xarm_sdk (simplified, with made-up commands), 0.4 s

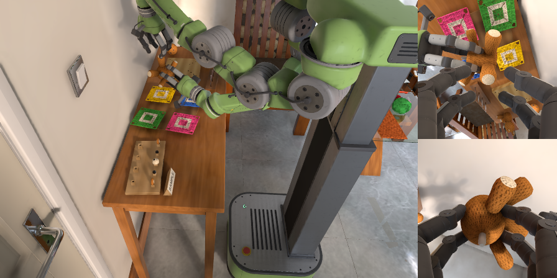R 519 -220 1013, 76 -64 9, 30 48 83, 38, tips 20 -32 144, 18 23 145, -18 20 145, -18 -32 146. L 548 -215 1118, -7 -19 -98, 87 -49 4, 40, tips 18 28 146, 18 -28 146, -18 -23 145, -18 23 145. Base. Camera 319 784 1643, 2 -72 -70, -100 -5 2
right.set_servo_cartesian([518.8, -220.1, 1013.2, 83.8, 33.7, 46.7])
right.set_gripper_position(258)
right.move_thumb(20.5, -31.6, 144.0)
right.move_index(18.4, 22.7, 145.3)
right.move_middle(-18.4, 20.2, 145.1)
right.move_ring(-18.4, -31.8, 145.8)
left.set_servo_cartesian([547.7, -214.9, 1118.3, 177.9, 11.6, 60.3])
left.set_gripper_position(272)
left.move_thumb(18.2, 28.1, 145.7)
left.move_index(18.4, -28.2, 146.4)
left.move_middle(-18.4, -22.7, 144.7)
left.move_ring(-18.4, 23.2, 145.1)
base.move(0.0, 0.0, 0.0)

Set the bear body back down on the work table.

right.set_servo_cartesian([503.8, -216.3, 1002.6, 93.1, 19.2, 48.5])
right.set_gripper_position(158)
right.move_thumb(18.3, 16.2, 119.5)
right.move_index(18.4, -30.4, 103.5)
right.move_middle(-18.4, -30.0, 104.2)
right.move_ring(-18.4, 30.6, 102.6)
left.set_servo_cartesian([564.9, -175.2, 1103.0, 181.2, 10.1, 78.8])
left.set_gripper_position(291)
left.move_thumb(18.2, 29.0, 145.8)
left.move_index(18.4, -29.3, 146.5)
left.move_middle(-18.4, -29.0, 145.9)
left.move_ring(-18.4, 29.3, 146.5)
base.move(0.0, -0.1, 0.0)
